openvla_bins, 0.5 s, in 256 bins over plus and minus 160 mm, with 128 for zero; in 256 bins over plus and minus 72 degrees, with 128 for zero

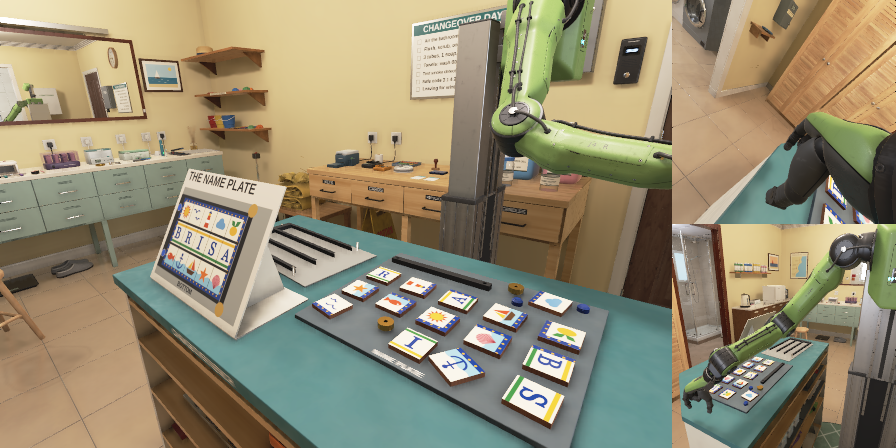R 483 149 451, -2 96 29, -46 25 -85, 42, tips 15 8 124, 15 86 125, 6 44 75, -10 40 66. Base. Camera 367, -3 -95 -32

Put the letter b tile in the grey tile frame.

128 128 128 128 128 128 111 128 128 128 128 128 128 128 128 128 128 128 128 109 128 124
